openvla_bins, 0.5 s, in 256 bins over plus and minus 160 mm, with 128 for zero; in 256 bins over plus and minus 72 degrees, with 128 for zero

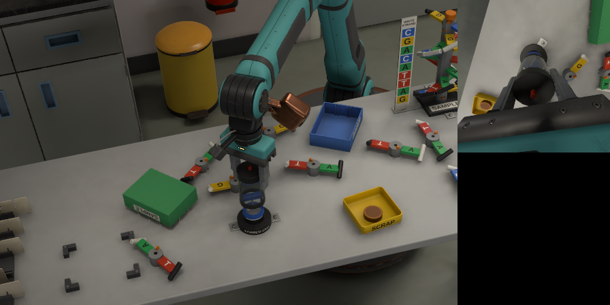R 48 57 1632, 8 75 65, -84 -30 46, 58. Camera 1253, -9 -75 -65

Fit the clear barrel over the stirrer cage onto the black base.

130 147 145 128 128 128 111
